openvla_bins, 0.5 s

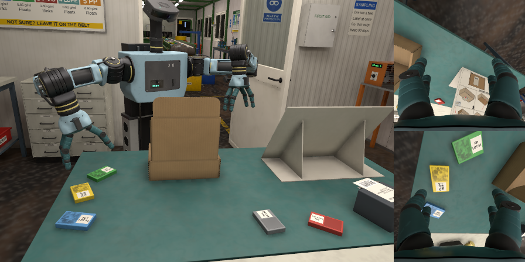R -324 66 818, 22 88 41, 78 -41 47, 112, tips 19 -66 131, 19 66 131, -19 66 131, -19 -66 131. L 182 -107 1176, 4 97 23, 79 -17 58, 112, tips 19 66 131, 19 -66 131, -19 -66 131, -19 66 131. Base. Camera 1347, 4 -94 -34

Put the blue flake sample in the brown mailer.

128 128 128 128 128 128 255 128 128 128 128 128 128 128 128 128 128 128 128 128 128 128 128 128 128 255 128 128 128 128 128 128 128 128 128 128 128 128 143 95 159
